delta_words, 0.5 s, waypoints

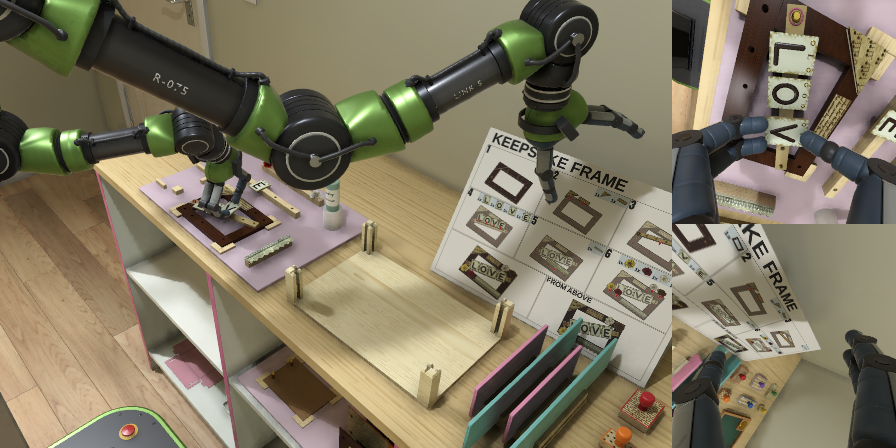R 383 442 757, 69 71 16, 69 -71 16, 126, tips 0 -75 146, 12 74 147, -12 74 147. L -227 728 1035, 0 100 0, 50 0 86, 30, tips 0 24 129, 12 -23 131, -12 -23 131. Base. Camera 769, 0 60 80, 100 -1 0

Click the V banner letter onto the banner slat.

Ri500500500m500500500 L left 1 down 11 ccw 1 close 15t500490495i500508497m500508497 B500500500
